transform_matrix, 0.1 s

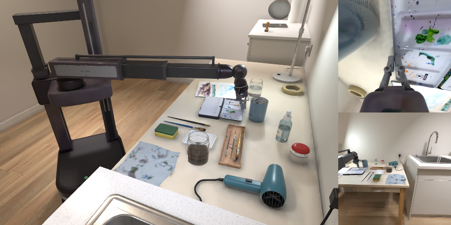R 536 844 21, 14 17 -97, -62 -75 -23, 1. Camera 1394 127 623, -81 28 -51, 35 94 -3
matrix: 0.772 -0.619 0.145 0.536 -0.636 -0.752 0.173 0.844 0.002 -0.225 -0.974 0.021; gripper: 0.001

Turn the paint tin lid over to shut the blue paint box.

matrix: 0.772 -0.591 0.233 0.535 -0.636 -0.719 0.280 0.843 0.002 -0.364 -0.931 0.030; gripper: 0.000
